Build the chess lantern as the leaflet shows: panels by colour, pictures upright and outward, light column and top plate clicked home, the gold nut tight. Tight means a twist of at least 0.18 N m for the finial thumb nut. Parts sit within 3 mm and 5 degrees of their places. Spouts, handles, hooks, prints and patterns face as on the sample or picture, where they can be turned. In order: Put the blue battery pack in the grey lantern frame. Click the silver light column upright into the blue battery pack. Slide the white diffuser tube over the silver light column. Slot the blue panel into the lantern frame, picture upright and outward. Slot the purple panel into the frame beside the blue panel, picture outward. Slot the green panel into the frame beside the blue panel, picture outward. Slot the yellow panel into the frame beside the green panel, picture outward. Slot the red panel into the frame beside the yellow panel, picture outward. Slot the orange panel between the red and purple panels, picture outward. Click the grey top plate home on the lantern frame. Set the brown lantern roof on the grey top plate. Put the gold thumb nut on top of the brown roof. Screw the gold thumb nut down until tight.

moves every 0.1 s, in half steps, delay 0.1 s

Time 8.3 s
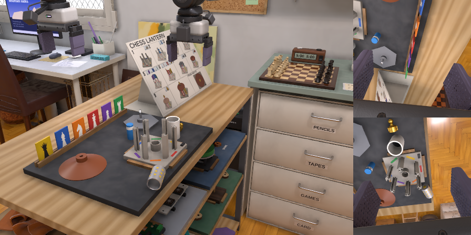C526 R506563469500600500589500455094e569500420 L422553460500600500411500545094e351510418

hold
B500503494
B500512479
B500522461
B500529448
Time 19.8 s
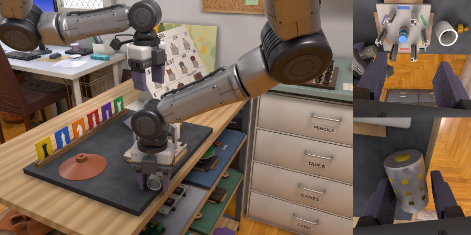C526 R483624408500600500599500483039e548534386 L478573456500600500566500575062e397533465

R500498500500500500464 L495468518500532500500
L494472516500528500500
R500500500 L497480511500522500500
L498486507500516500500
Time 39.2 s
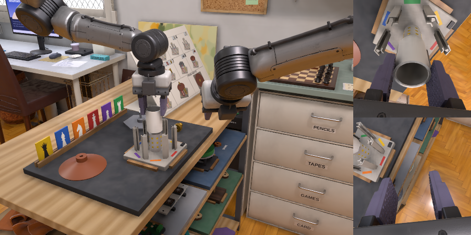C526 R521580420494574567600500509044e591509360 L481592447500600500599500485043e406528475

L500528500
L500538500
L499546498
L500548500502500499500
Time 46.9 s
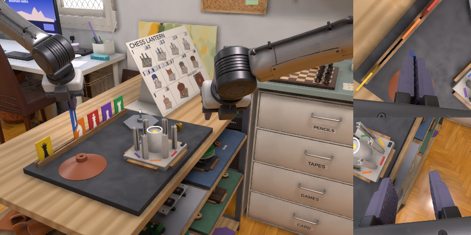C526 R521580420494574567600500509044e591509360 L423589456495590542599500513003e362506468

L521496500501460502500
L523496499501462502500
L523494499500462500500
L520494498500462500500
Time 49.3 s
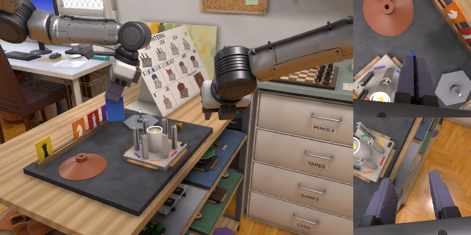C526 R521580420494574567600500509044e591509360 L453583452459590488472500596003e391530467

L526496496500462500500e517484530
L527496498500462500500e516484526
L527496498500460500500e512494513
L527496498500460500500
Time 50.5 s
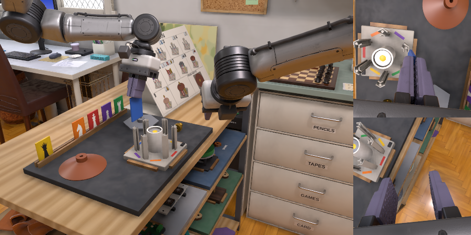C526 R521580420494574567600500509044e591509360 L468582451478590463414500550003e397531467

L506500500500492500500
hold
hold
hold
hold
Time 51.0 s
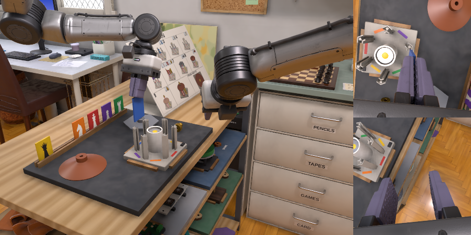C526 R521580420494574567600500509044e591509360 L469582451480590462411500546003e397532467

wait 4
L502508499500498500500
L502514499
L502518499
L500520500
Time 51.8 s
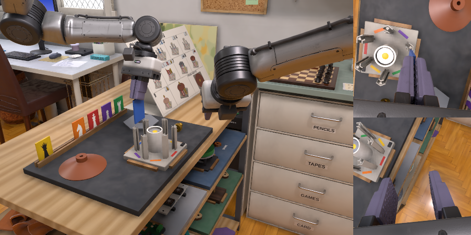C526 R521580420494574567600500509044e591509360 L469584451481590462411500546003e397532466

L500522500
L500526500
L500538500
L500550500
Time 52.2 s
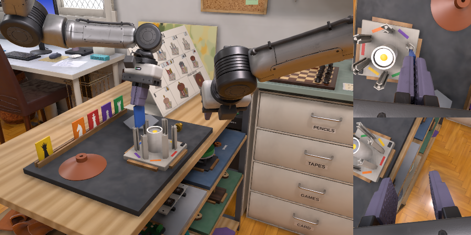C526 R521580420494574567600500509044e591509360 L469589451481590462411500546003e398533465

L500556500
L500554500
L499544498
L500532500
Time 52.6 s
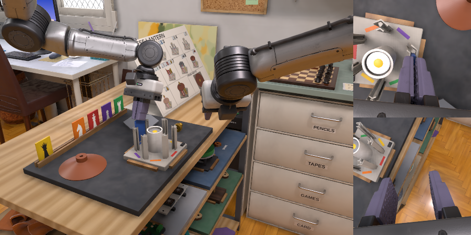C526 R521580420494574567600500509044e591509360 L469600451480590462411500546003e400536462

L500520500
L500510500500500500511
hold
hold
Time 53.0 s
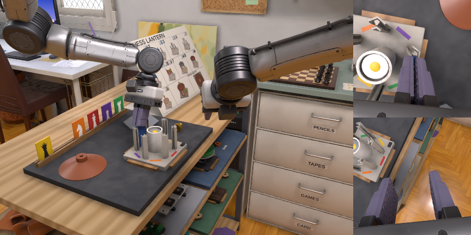C526 R521580420494574567600500509044e591509360 L469604451480590462411500546003e401537461

L500502500
hold
hold
hold
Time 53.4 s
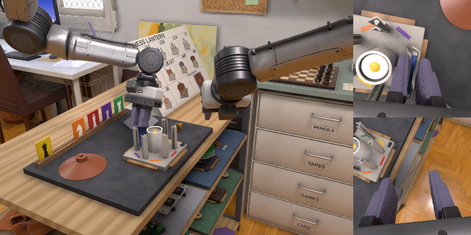C526 R521580420494574567600500509044e591509360 L469604451480590462411500546014e401537461

hold
L500490500
L500478500
L499462502
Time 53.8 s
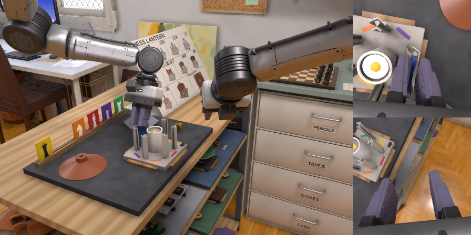C526 R521580420494574567600500509044e591509360 L469603451480590462411500546014e401537461

L497450505500500500530
L488452516
L478464532
L463482551
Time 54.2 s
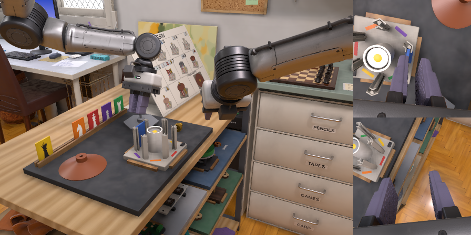C526 R521580420494574567600500509044e591509360 L467593454481591462411500546018e396533465

L451498567
L442508578
L439512583
L438514585
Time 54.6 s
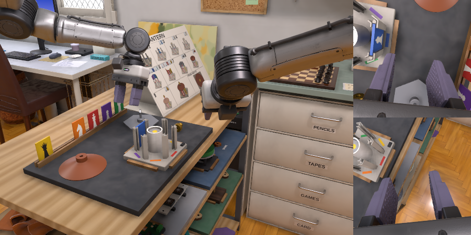C526 R521580420494574567600500509044e591509360 L458593467481590462411500546044e391528468

L438514585
L439512583502502499500
L442512580
L448510570
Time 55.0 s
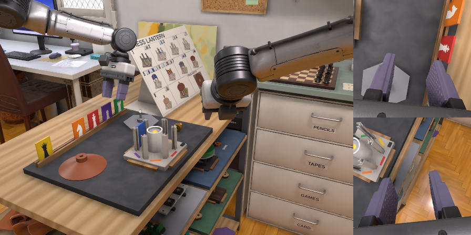C526 R521580420494574567600500509044e591509360 L443596487481591463411500546044e385521473

L455510559
L469508543
L479506529
L488502516
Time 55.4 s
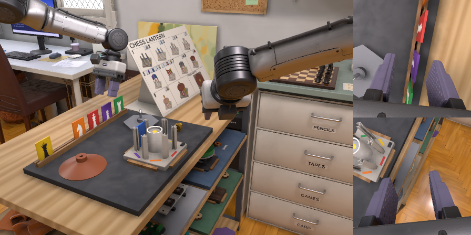C526 R521580420494574567600500509044e591509360 L437598496481591463411500546044e384519474

L492500509
hold
hold
hold
L500508500500500500472
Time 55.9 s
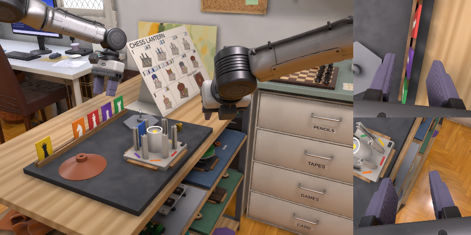C526 R521580420494574567600500509044e591509360 L435598498481591463411500546044e384519474

L500518500
L499530498
L498538499500502500500
L498536499e516510499
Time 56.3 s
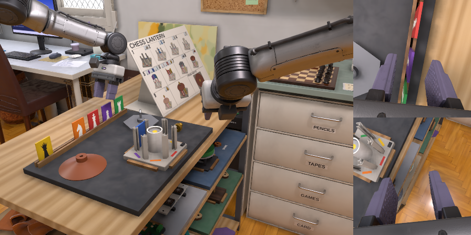C526 R521580420494574567600500509044e591509360 L435603498480591463412500547031e386521473

L499528498
L500516500500500500500
L499510498
L500504500
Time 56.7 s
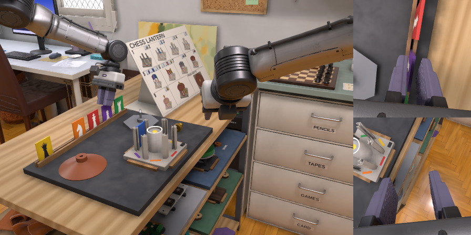C526 R521580420494574567600500509044e591509360 L435608497480591463412500547016e388522473

hold
hold
L500500500500500500484
hold
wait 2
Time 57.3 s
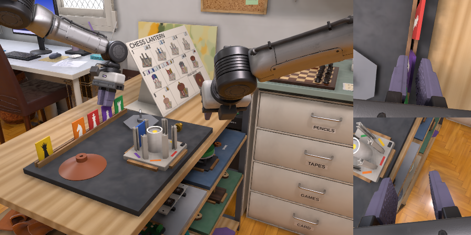C526 R521580420494574567600500509044e591509360 L435608498480591463412500547010e388523473

hold
hold
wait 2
L500490500
L500476500
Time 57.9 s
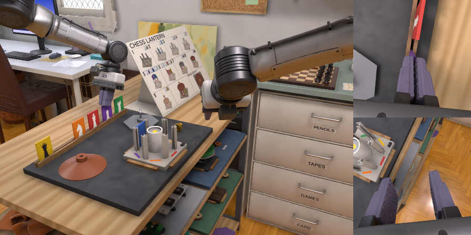C526 R521580420494574567600500509044e591509360 L435608498480591463412500547003e388523473

L500452500
L501430496500504500500
L505418488500514500500
L513418480498522501500
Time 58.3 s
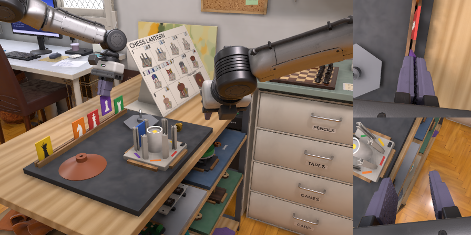C526 R521580420494574567600500509044e591509360 L435594497479591464414500551003e382517475

L518432470498530501500
L521448465500536500500
L520468463500538500500
L521482465498538501500
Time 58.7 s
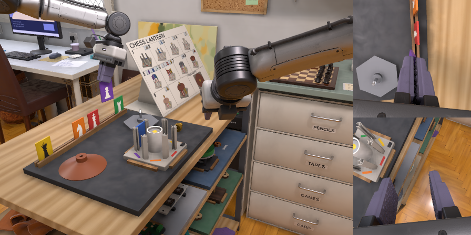C526 R521580420494574567600500509044e591509360 L438583491472591469426500567003e380513477

L523494464498540501500
L523498464500540500500
L523498464500538500500
L521500465500538500500
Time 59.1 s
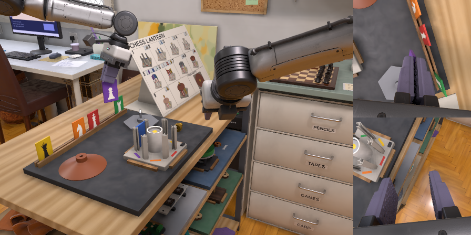C526 R521580420494574567600500509044e591509360 L443582483464591478448500586003e383515478

L521500465500538500500
L521500465500538500500
L523500466500538500500
L523500466500538500500
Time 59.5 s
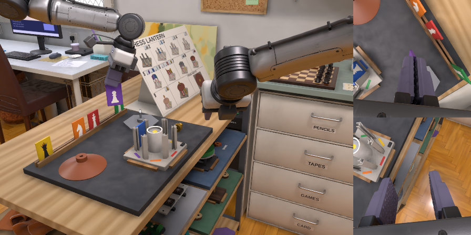C526 R521580420494574567600500509044e591509360 L447582476459591489474500596003e387517477

L523500464500540500500
L523500464498540501500
L523500466498538501500
L523500466500538500500
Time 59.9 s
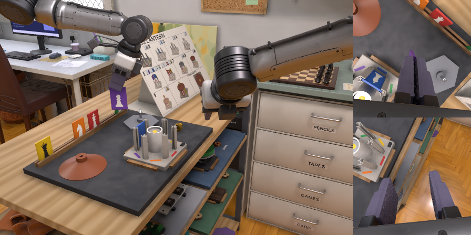C526 R521580420494574567600500509044e591509360 L452582468457590501502500600003e392520477

L523500464500538500500
L525500463500538500500
L525500465500538500500
L525500465499540498500
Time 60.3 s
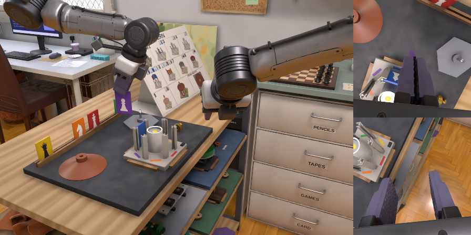C526 R521580420494574567600500509044e591509360 L457582461459590513530500596003e398523477

L523500466500538500500
L523500466500538500500
L525500465500538500500
L525502463500538500500e536508502
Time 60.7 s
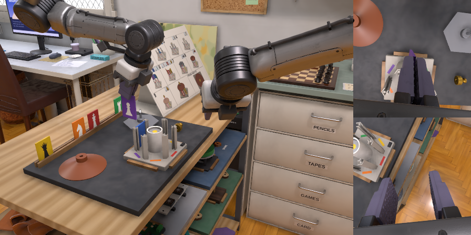C526 R521580420494574567600500509044e591509360 L462582454465591523555500583003e404526476

L525502463500538500500
L525500465500536500500
L522500468500532500500
L517502474500528500500
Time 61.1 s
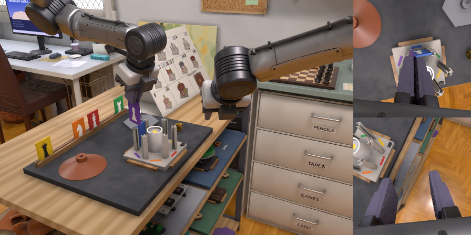C526 R521580420494574567600500509044e591509360 L467582446472590532575500566003e412528476

L513502481500520500500
L509500489498514501500
L506500492498508501500
L501500498500504500500
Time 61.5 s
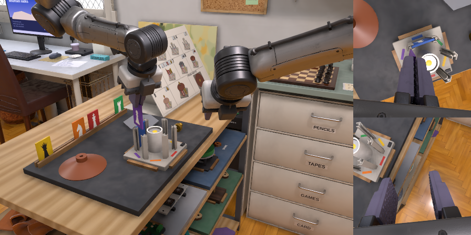C526 R521580420494574567600500509044e591509360 L470582443476591535584501555003e416529475

hold
L500500500
hold
hold
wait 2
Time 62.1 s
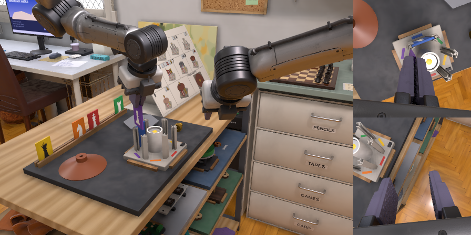C526 R521580420494574567600500509044e591509360 L470582442477590536584500554003e417529475

hold
L500506500
L498512501499500498500
L498518499
L498520501
L500522500
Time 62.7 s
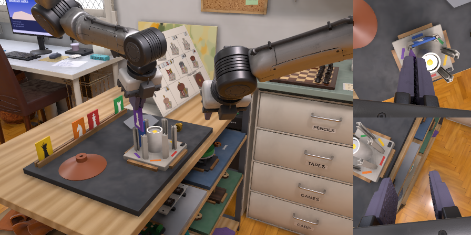C526 R521580420494574567600500509044e591509360 L470584442478591536584500554003e416529475

L500526500
L500538500
L500548500
L500554500
